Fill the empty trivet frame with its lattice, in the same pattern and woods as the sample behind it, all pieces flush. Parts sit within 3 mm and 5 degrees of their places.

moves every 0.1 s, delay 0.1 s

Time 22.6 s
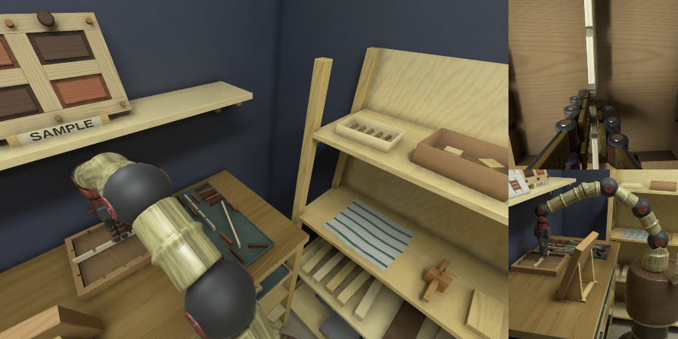C536 R375677390499600500434499575007e451570326

R503500499500499499500
R502501499
R501502499500500499500
hold
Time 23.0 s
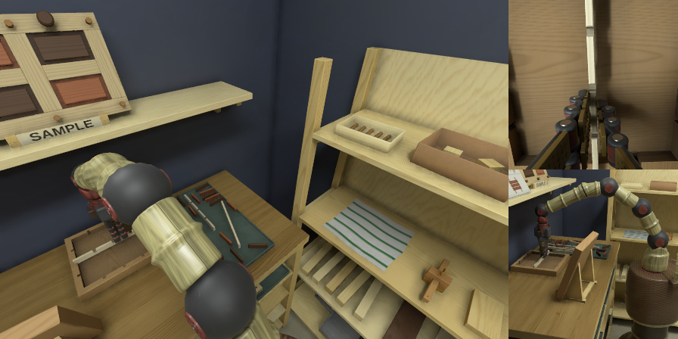C536 R375678389500600500434500575007e451570326

hold
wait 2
R501501500499500501500
R501503500
R501504499
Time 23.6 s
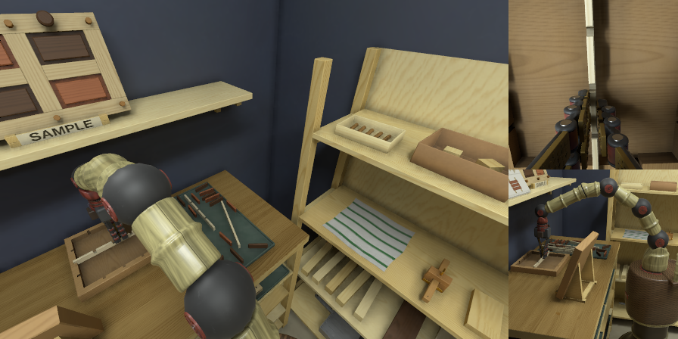C536 R375679389499600500434500576007e450571327

R501504499
R501504499
R501504499
hold
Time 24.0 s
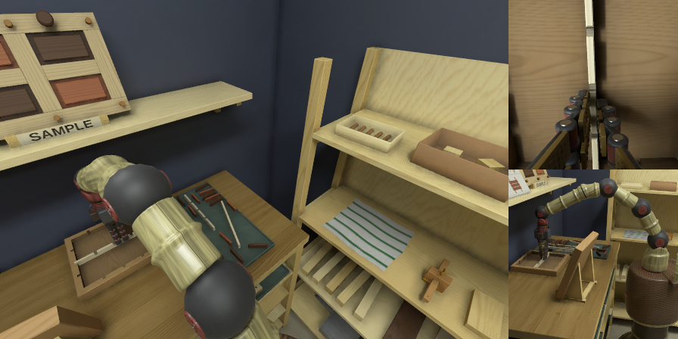C536 R375681389499600500434500576007e450571327

hold
R501500499500500500513
hold
hold
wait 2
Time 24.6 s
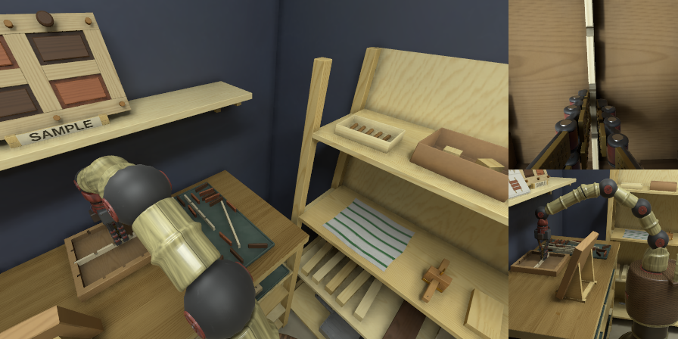C536 R375681389499600500435500576007e450572327

hold
hold
hold
R501496500
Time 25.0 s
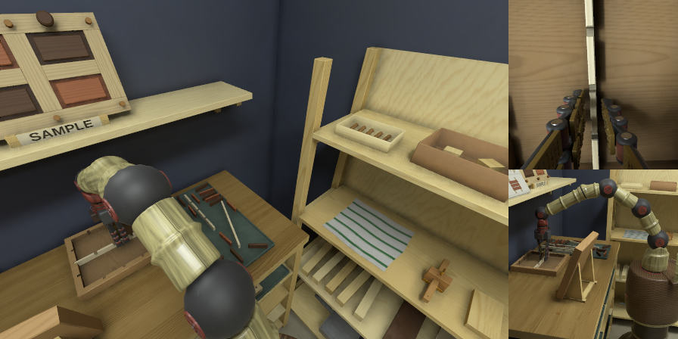C536 R375682389499600499435500576020e450572327

R501489500
R502482500
R506480499500504500500
R513483500500509500500
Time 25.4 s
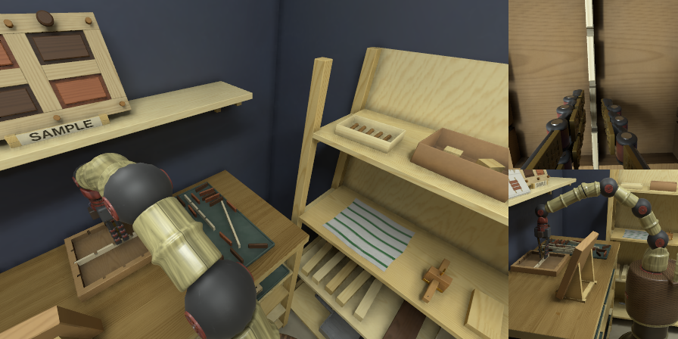C536 R376676389499600499436500577020e452569326

R524488501500517500500
R534492502500525500500
R543496502500532500500
R548498503500536499500
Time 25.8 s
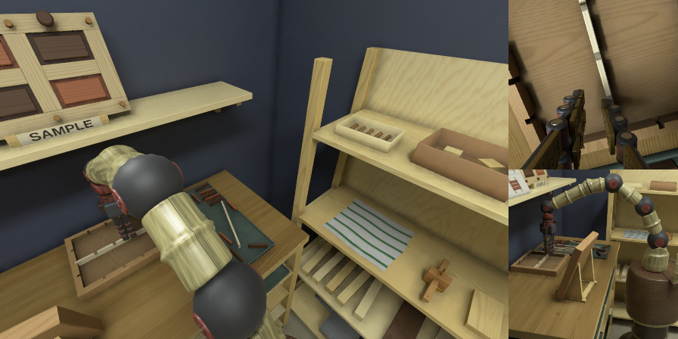C536 R387673390499600500460500592020e458564324

R549498503500537499500
R548498503500536499500
R548498503500536499500
R549499502500536499500
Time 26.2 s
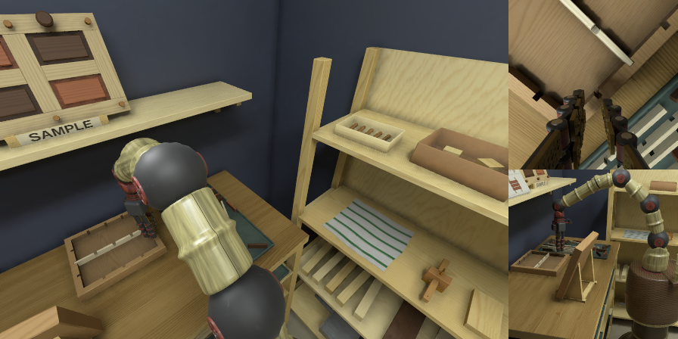C536 R407673392499600500514500599020e469557322

R547498502500535499500
R544499502500533499500
R536503502500528499500
R528506501500522499500
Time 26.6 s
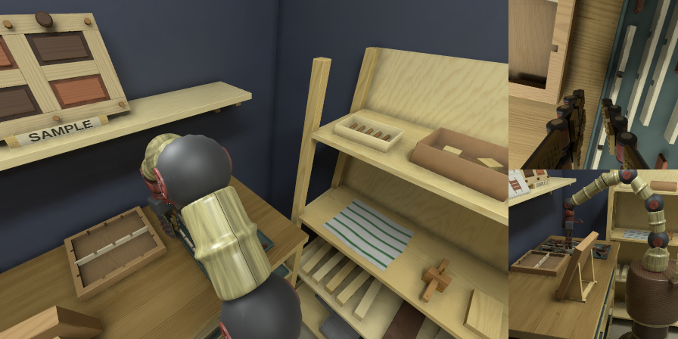C536 R428674394499600500564500577020e480552319

R519509500500515499500
R511509500500508499500
R505505499500503499500
hold
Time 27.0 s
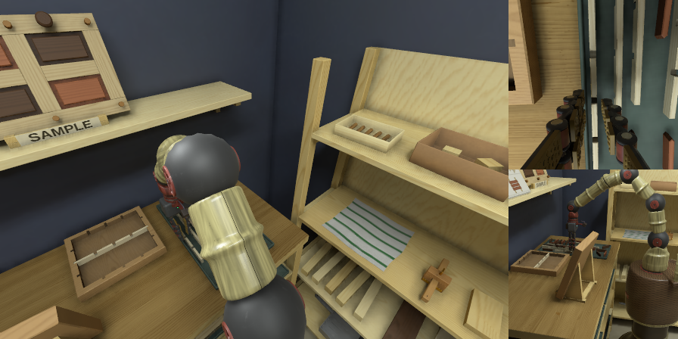C536 R434678394500600500575500566020e482553320

hold
hold
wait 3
R500498498
hold
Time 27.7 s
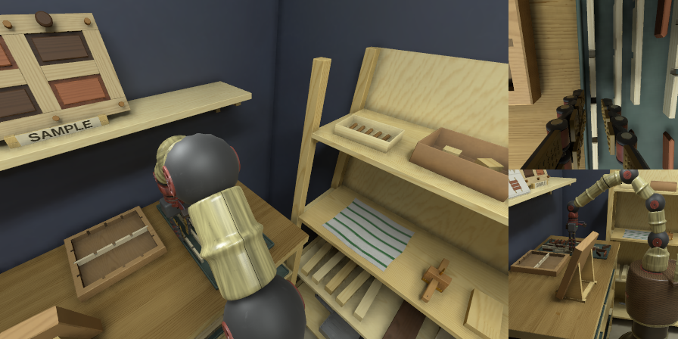C536 R434678394500600500575500566020e482552320

hold
R500499499
R500502500
R500506500
R501508500
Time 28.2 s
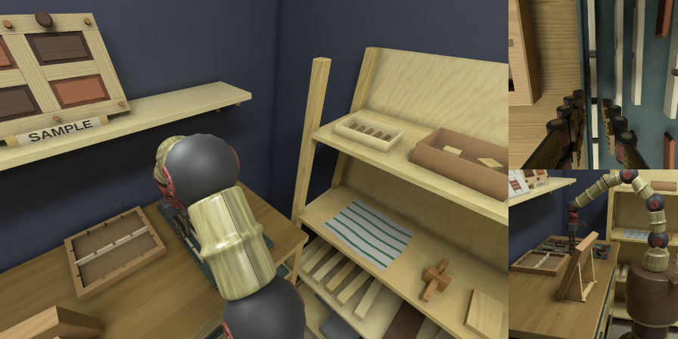C536 R433679394500600500575500566020e481553320

R501507499
R500507498
R500506498
R501503499
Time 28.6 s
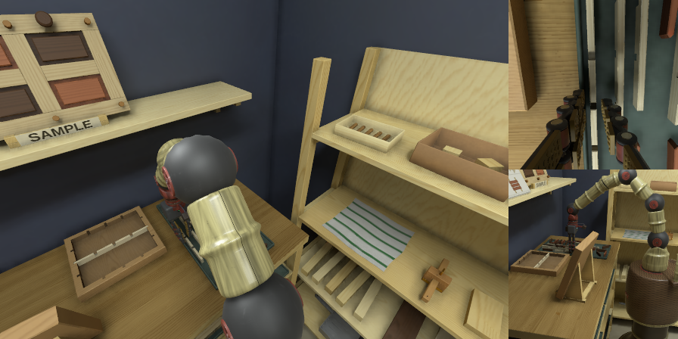C536 R433683394500600500575500566020e481554321

hold
hold
R500498498
hold
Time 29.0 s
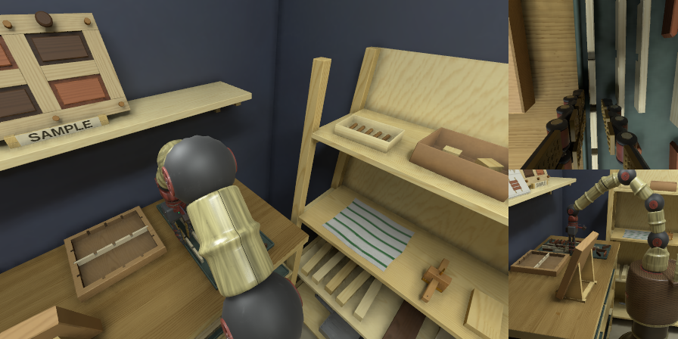C536 R434684394500600500575500566020e480555322

hold
R500498499500501500480
hold
hold
hold
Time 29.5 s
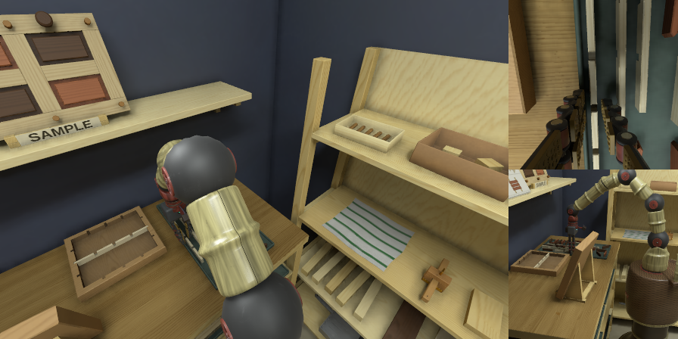C536 R433684394500600500576500566020e480555322

hold
hold
hold
hold
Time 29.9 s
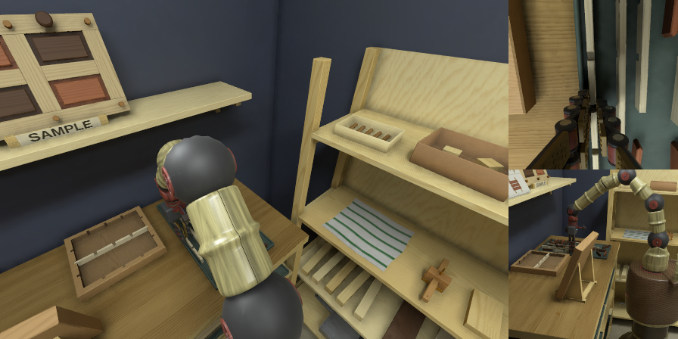C536 R433684394500600500576500566007e480555322

R501495499
R501488499
R501482499
R500479498
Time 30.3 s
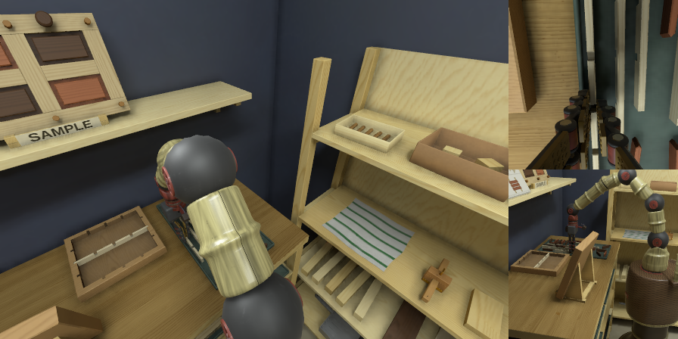C536 R434682394500600500576500566007e481554321

R497480499500498500500
R492483499500494500500
R483487496500487500500
R471491491500479501500
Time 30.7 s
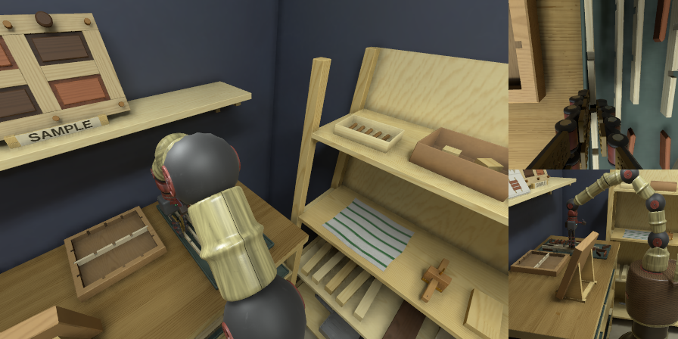C536 R432674394500600500573500569007e482552319

R458494483500472501500
R449497474500468501500
R442498474501465501500
R439498483500463501500
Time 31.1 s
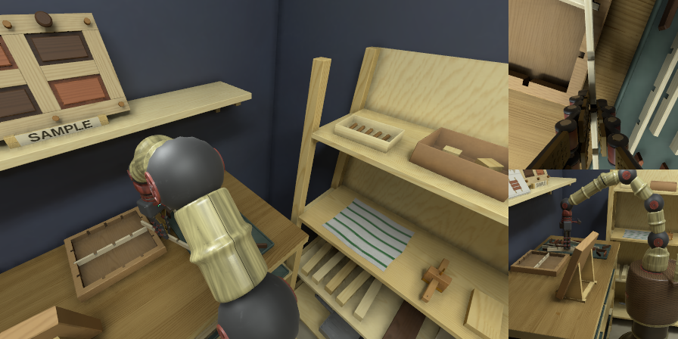C536 R415672388500600500541500591007e475553317

R437499496499463501500
R436499508499464502500
R438500516500464502500
R441499521500465502500
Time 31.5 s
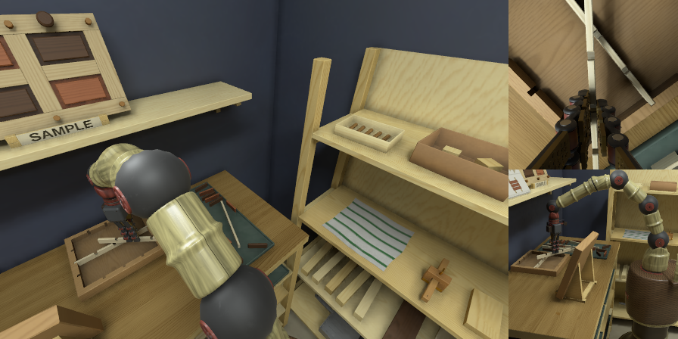C536 R388672385500600499488501599007e460561321

R448500521500469502500
R458500520500475502500
R470500515500482502500
R480500510500488502500
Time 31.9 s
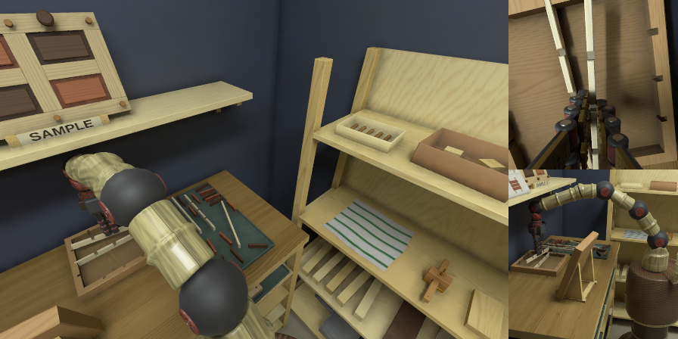C536 R364673394499600498442501581007e443580331

R489500506500493501500
R496499503501497501500
hold
hold
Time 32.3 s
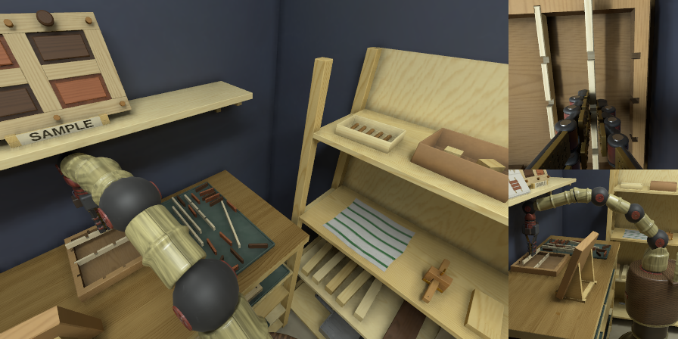C536 R359673397498600498435500576007e441583332

hold
R501499499
hold
R502500499
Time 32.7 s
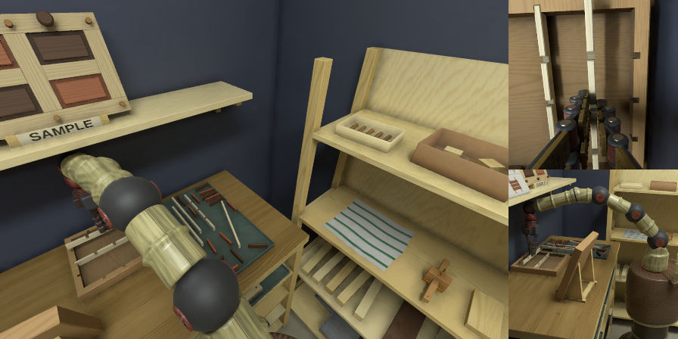C536 R359673397498600499435500576007e441583332

R502501500
R502502500
R501502499
R502501497
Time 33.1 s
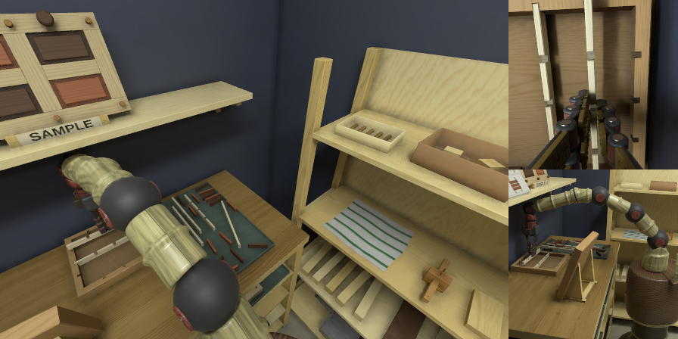C536 R360675397498600499435500576007e441583332

R504500496499500501500
R504499498
R504499499500500500500
R503500501
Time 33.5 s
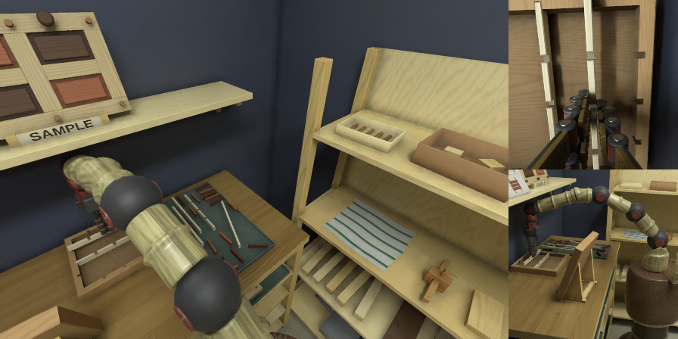C536 R360675396497600498434500575007e442582332

R502500502500501498500
R501500502
R501500501501502499500
R501499501502501500500
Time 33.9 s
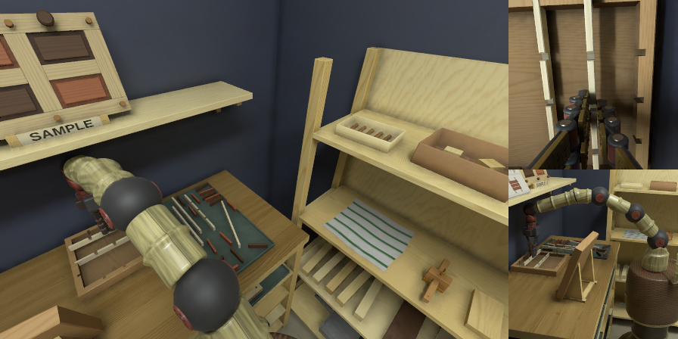C536 R361676397499600498435501576007e441583333

R502499500501500499500
R503500499501499499500
R503500498501498499500
R503500498
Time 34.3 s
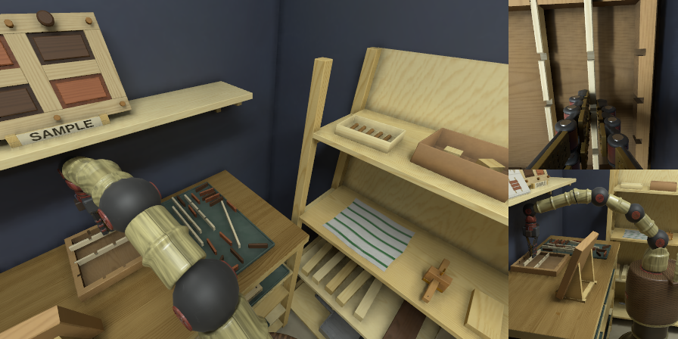C536 R361677397500600500435500576007e441583332

R502500499500500499500
R502501499
R501502499
hold
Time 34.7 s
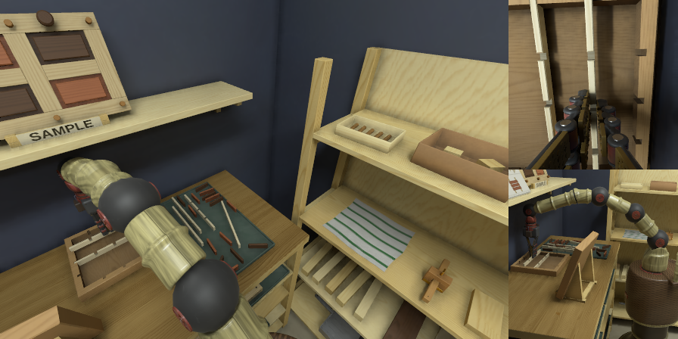C536 R360677397500600501435500576007e441583332

hold
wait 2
R501500499
R501502499
R501504499
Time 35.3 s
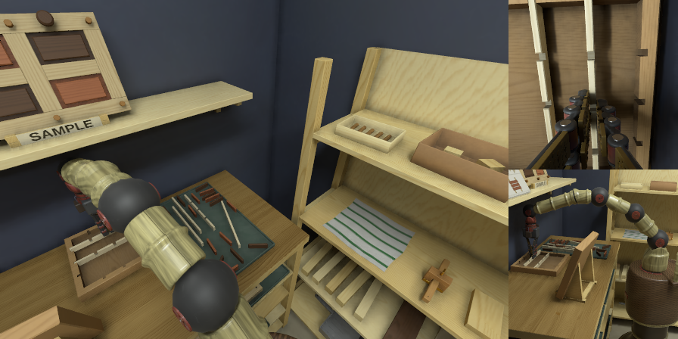C536 R360678397500600500435500576007e440584332

R501504499
R501504499
R501504499
hold
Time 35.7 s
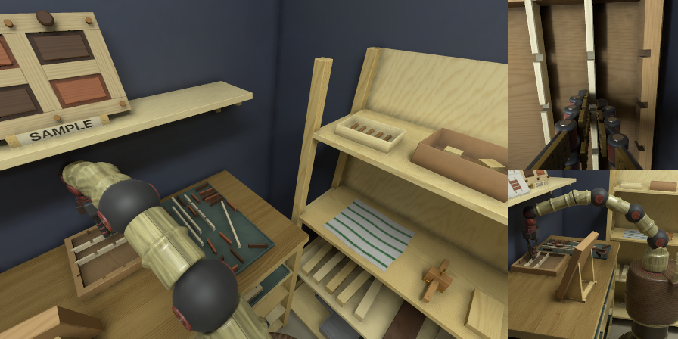C536 R360680397501600500435500576007e440585332

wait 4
R502499499
hold
hold
R502499499500500500512
hold
hold
hold
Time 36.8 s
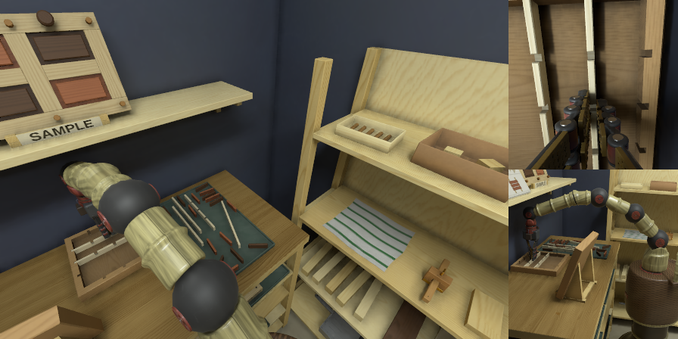C536 R360681397500600500435500576007e440585332

hold
hold
hold
hold
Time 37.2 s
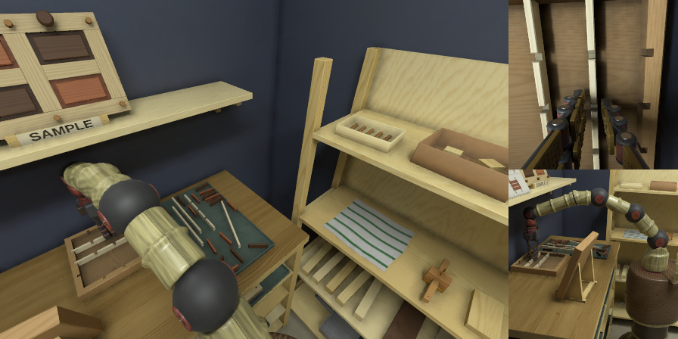C536 R361681397501600500435500576019e440585332

R501494499
R501486499
R504482498500501500500
R510485496500503500500
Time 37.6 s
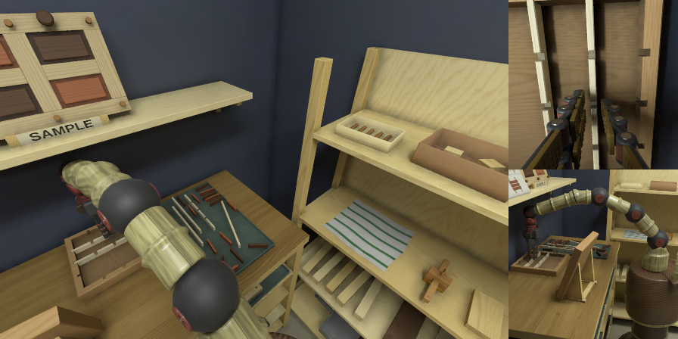C536 R361678397501600500435500576019e440584332

R520489492500506500500
R533490487500509500500
R546491483500513500500
R556492481500517500500
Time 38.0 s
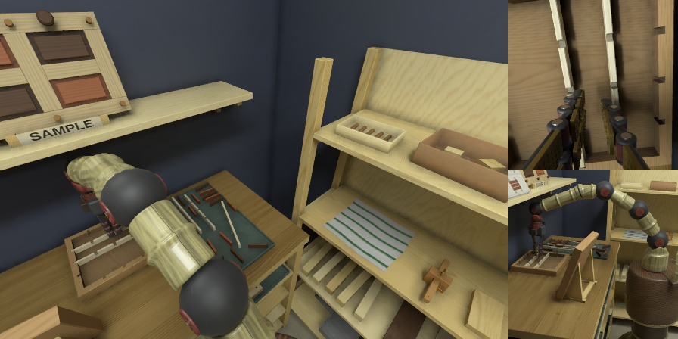C536 R374674392500600500446500584019e451571326

R561495483500520500500
R563498487500523499500
R564499494499525499500
R564499503499528499500
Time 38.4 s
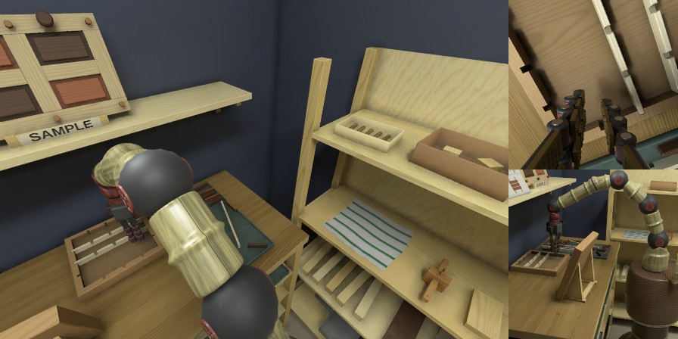C536 R397673387500600501472499596019e463560321

R560498516499531499500
R553498531499533499500
R544499545500534499500
R536499553500533499500
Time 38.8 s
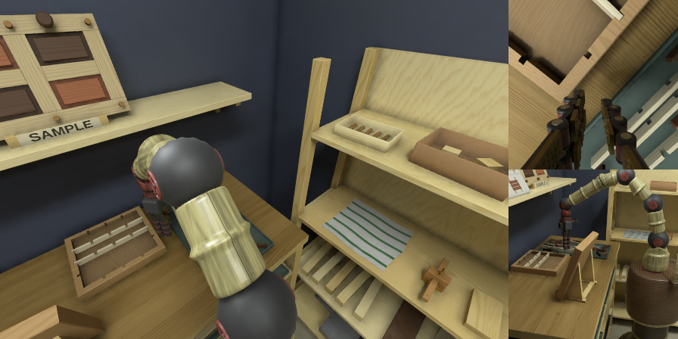C536 R421673396499600500518501598019e475554321

R533499553500532499500
R536499548501531499500
R537501536501528499500
R534503521501522500500
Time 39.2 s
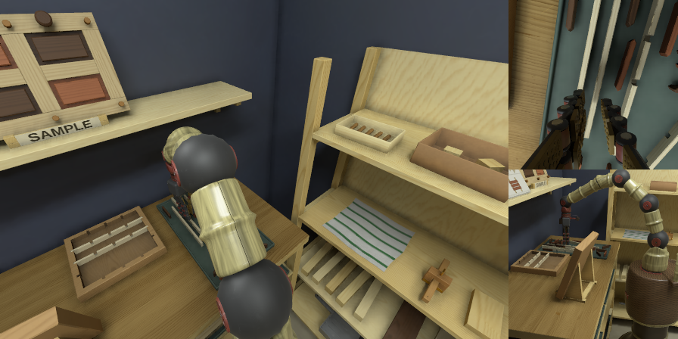C536 R436674417500600499561501579019e480559332

R526508509501515500500
R516509503501508499500
R508508501501504499500
hold
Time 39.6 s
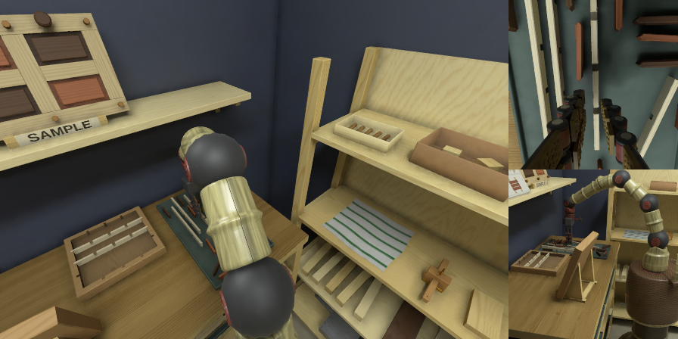C536 R446678421500600499576501566019e484561336

hold
hold
hold
hold
hold
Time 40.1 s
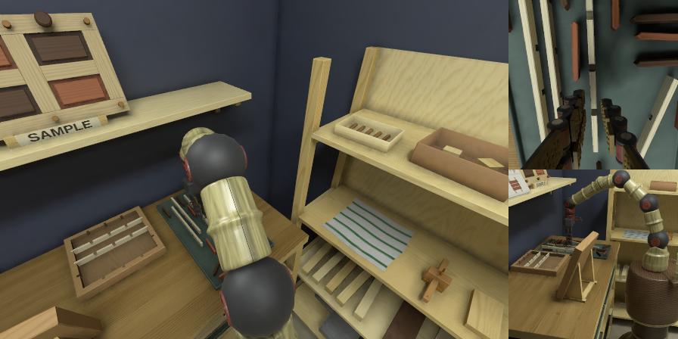C536 R446678421500600500576500565019e484561336

R500498498
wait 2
R500498499
hold
R500499499
R501502499
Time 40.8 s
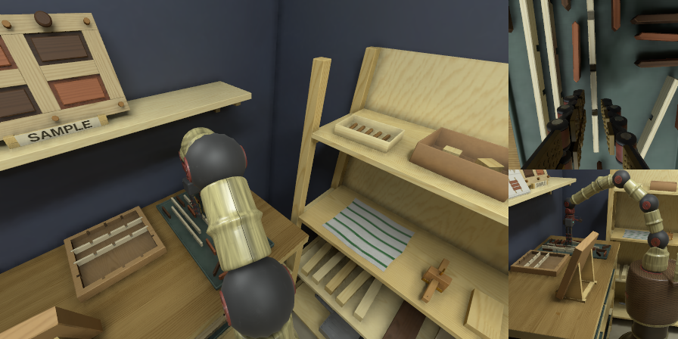C536 R446678421500600500576500565019e484561336

R501506499
R501508499
R501507498
R501506498
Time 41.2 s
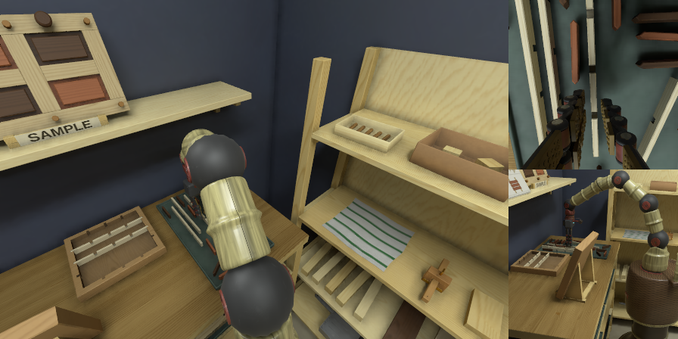C536 R446681421500600500576500565019e483562337

R501506498
R500503499
hold
hold
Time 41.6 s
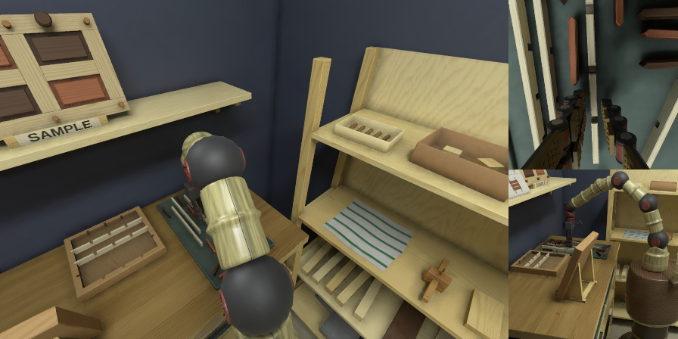C536 R446684421500600500576500565019e483563338

hold
R501498499500500500480
hold
hold
hold
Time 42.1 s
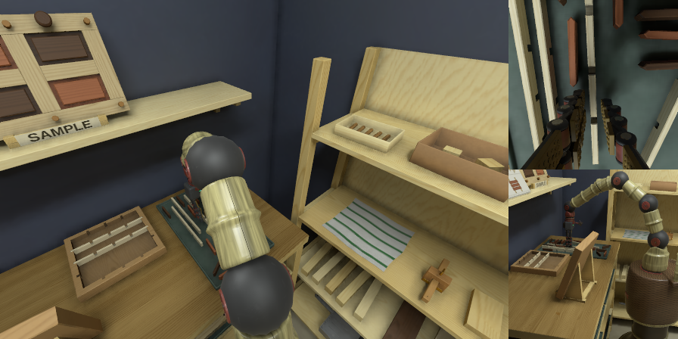C536 R446684421500600500576500565019e483563338

R500498498
hold
hold
hold
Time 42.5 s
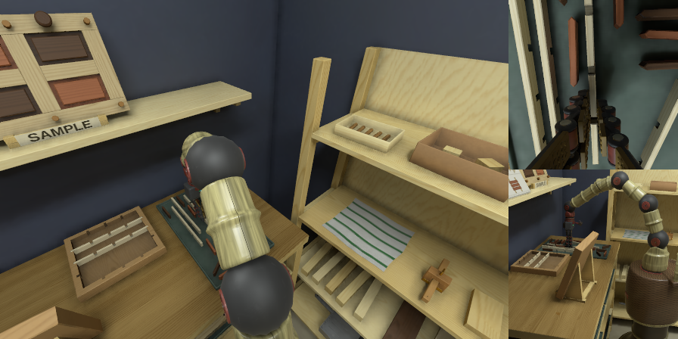C536 R446684421500600500576500565007e483563338

R500497499
R500491499
R501485499
R501480499
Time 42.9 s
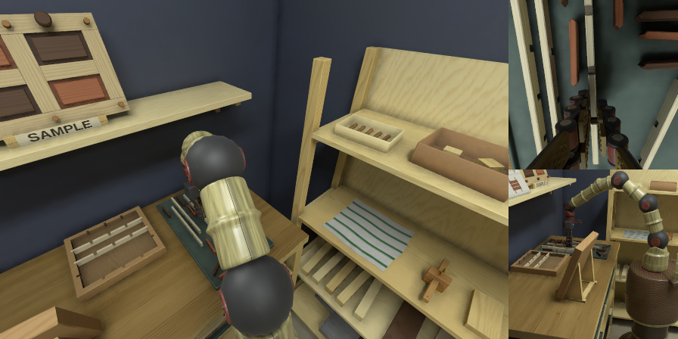C536 R446681421500600500576500565007e483562337

R500479498500499500500
R496481496500496500500
R490485491500492500500
R479489484501484500500
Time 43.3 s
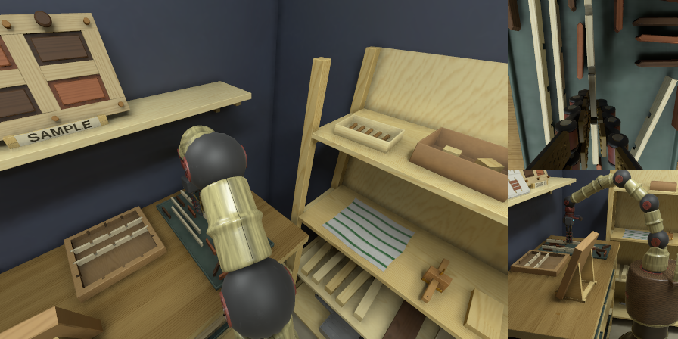C536 R445675420500600500573500569007e484560335

R469492477501476501500
R460494470500469501500
R455497467500465501500
R453499466500464501500
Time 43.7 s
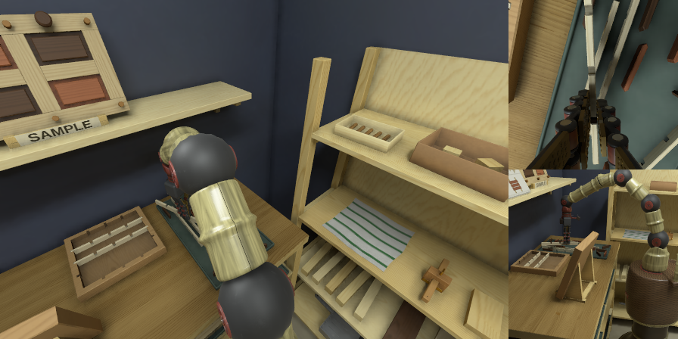C536 R430672410500600500541500591007e480557329

R453498466499464501500
R454498466499464501500
R454498466500464501500
R456498467500465501500
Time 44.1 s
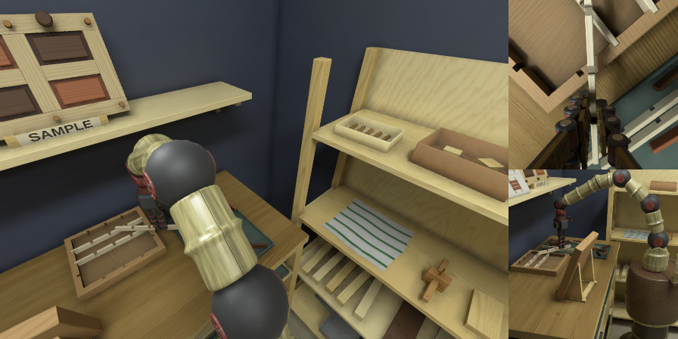C536 R407672394499600500482500598007e470558323

R458498469499467501500
R465499474499472501500
R472500479499477502500
R481502485499484502500
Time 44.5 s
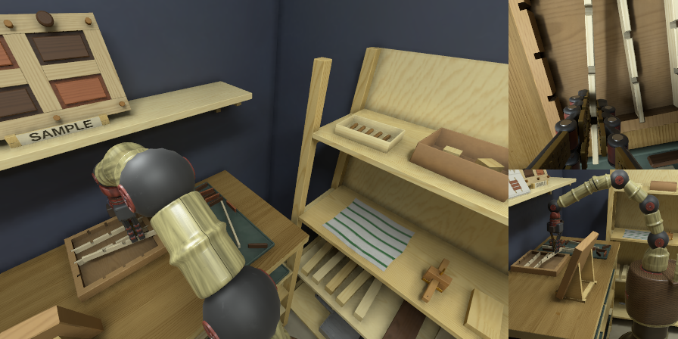C536 R392673383499600499442500581007e463559319

R488503491499490501500
R495501496
hold
R501498499
